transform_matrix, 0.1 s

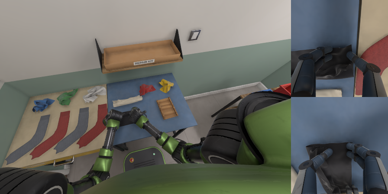R 428 -14 801, 0 0 -100, -100 2 0, 35, tips 0 -26 145, 12 26 146, -12 25 146. L 409 181 801, 2 -2 -100, 19 98 -1, 36, tips 0 27 145, 12 -26 147, -12 -26 146. Base. Camera 100 -16 1669, 51 -12 -85, -23 -97 0
right matrix: -0.020 -1.000 -0.002 0.428 -1.000 0.020 0.000 -0.014 0.000 0.002 -1.000 0.801; gripper: 0.035; thumb: 0.000 -0.026 0.145; index: 0.012 0.026 0.146; middle: -0.012 0.025 0.146
left matrix: -0.982 0.190 0.016 0.409 0.190 0.982 -0.018 0.181 -0.019 -0.014 -1.000 0.801; gripper: 0.036; thumb: 0.000 0.027 0.145; index: 0.012 -0.026 0.147; middle: -0.012 -0.026 0.146
base: 0.000 0.000 0.000

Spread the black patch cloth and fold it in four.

right matrix: -0.006 -1.000 -0.017 0.428 -1.000 0.006 0.002 -0.014 -0.002 0.017 -1.000 0.796
left matrix: -0.989 0.147 -0.001 0.409 0.147 0.989 -0.013 0.181 -0.001 -0.013 -1.000 0.796; index: 0.012 -0.026 0.146
